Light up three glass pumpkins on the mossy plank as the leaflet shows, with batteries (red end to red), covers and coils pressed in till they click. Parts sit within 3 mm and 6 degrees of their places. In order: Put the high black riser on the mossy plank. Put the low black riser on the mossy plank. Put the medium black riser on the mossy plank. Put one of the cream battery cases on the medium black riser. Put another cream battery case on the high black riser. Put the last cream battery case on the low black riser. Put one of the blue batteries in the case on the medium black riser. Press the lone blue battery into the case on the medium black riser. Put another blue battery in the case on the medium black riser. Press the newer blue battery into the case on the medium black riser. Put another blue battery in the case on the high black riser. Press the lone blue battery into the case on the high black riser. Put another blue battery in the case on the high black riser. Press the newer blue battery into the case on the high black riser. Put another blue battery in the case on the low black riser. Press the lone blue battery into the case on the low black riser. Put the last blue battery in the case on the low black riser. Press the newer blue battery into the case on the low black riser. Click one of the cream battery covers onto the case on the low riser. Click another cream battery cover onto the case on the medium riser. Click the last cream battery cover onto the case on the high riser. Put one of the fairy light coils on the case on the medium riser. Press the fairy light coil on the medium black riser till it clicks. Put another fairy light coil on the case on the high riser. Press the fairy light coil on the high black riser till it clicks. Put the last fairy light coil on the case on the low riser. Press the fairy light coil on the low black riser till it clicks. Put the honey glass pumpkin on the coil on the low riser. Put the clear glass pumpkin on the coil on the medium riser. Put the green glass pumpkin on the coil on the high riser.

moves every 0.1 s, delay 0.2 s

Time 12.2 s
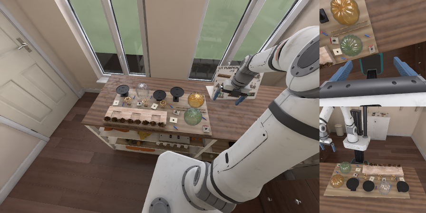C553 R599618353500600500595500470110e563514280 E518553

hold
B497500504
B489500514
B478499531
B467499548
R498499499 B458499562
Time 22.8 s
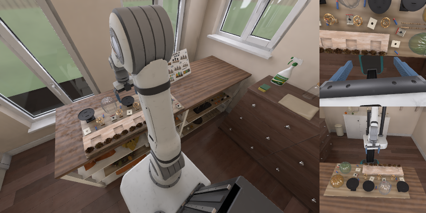C549 R454619376500600499577500564110e497515307 E460549

hold
hold
hold
R500493504500498500500 B500500500
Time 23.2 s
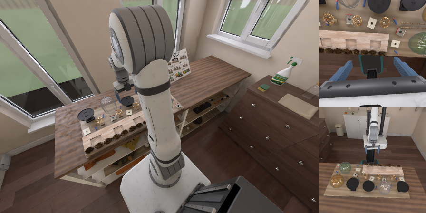C549 R454619376500600499577500564110e497515307 E460549

R501488509500495500495
R502496520500489500500
R503509529500483500490
R504520544500476500500
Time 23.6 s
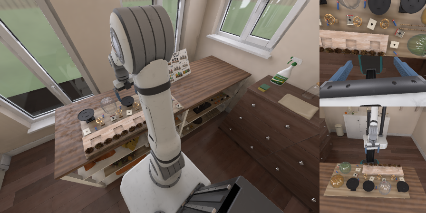C549 R454617378500600499574500567108e497515307 E460549

R504526555500470500493
R505528560501467500500
R505528562501466500493
R505528563501465500500
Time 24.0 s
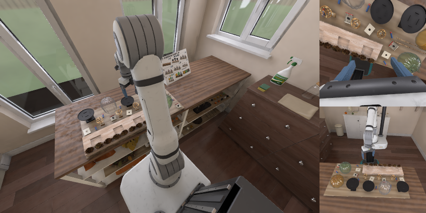C549 R456624395500600499548501588091e492521322 E460549

R505529563501465500493
R505529562501466500500
R505528560501467501495
R505525554501470501500
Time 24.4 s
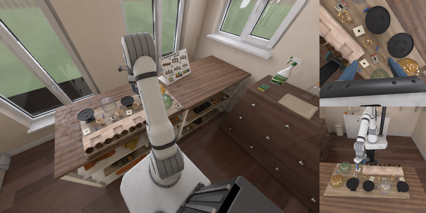C549 R458636420501600499500501600077e488535344 E460549

R504522546501474500500
R502522533502481500500
R501524522502488500500
R501521511501494500500
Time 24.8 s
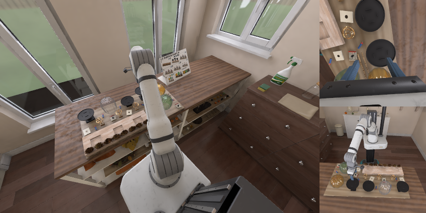C549 R459647443500600499458501591072e487554361 E460549

R500516504501498500497
R500508500
R500502500
hold
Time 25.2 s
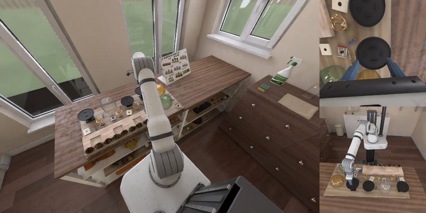C549 R460656449500600500447500585071e486562366 E460549

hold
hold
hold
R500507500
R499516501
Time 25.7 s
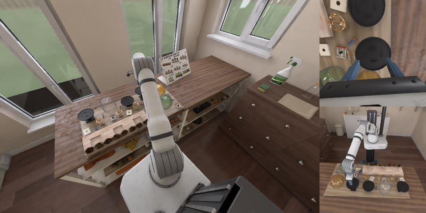C549 R460656449500600500447500585069e486562367 E460549

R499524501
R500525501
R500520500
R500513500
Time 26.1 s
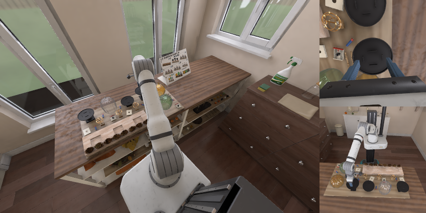C549 R460663449500600500447500585069e486565368 E460549

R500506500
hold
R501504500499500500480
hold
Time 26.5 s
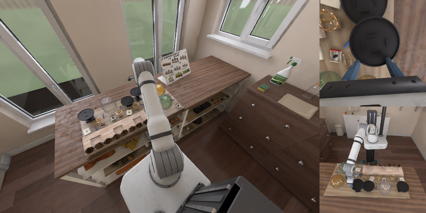C549 R459667450500600500447500585069e485568370 E460549

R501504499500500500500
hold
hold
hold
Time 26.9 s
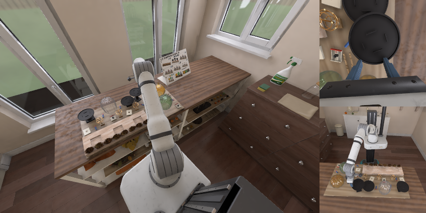C549 R460668450500600499447501585051e485569370 E460549

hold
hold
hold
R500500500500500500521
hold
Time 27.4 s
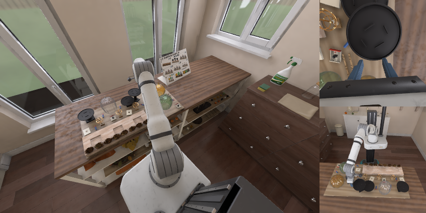C549 R460668450500600500447500585049e485569370 E460549

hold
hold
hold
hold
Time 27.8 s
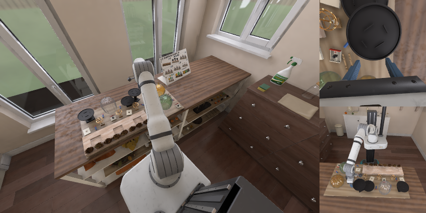C549 R460668450500600500447500585070e485569370 E460549

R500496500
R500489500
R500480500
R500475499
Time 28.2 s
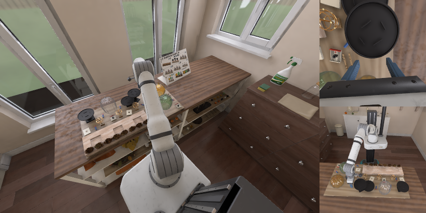C549 R460667449500600500447500585070e485568369 E460549

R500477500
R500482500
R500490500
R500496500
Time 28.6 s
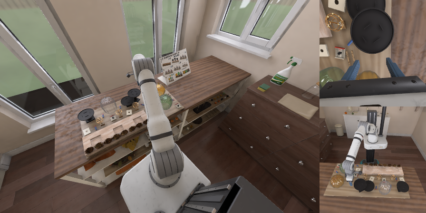C549 R460658450500600500447500585070e486564368 E460549

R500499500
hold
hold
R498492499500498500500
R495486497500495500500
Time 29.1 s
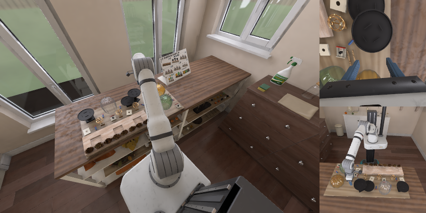C549 R460656450500600500447500585070e486563367 E460549

R486488492500487500500
R478495488500480500500
R471501485500474500500
R470503484500473500500
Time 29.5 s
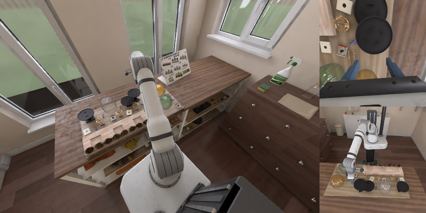C549 R455652447500600500437500577070e485561365 E460549

R476509487500479500500
R485515492500486500500
R493518496500493500500
R498514499
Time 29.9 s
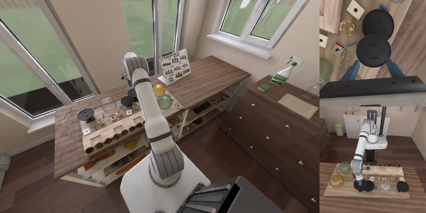C549 R445655442500600500415500552070e479560363 E460549

R500508500
hold
hold
hold
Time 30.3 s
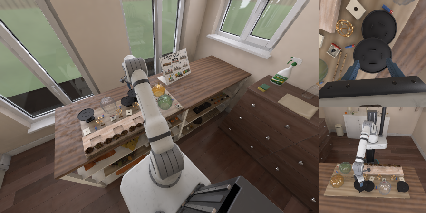C549 R444660441500600500413500549070e478562363 E460549

hold
R501510500
R501519500
R501521499
R500516500
R500509499
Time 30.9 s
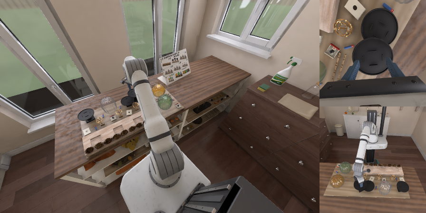C549 R444664441500600500413500549070e477564364 E460549

hold
hold
R500499500500500500479
hold
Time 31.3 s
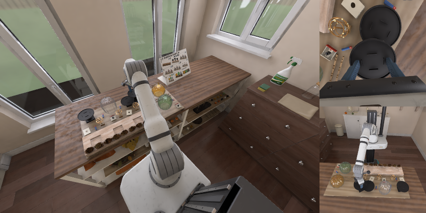C549 R444668441500600500413500549070e477566365 E460549

hold
hold
hold
hold
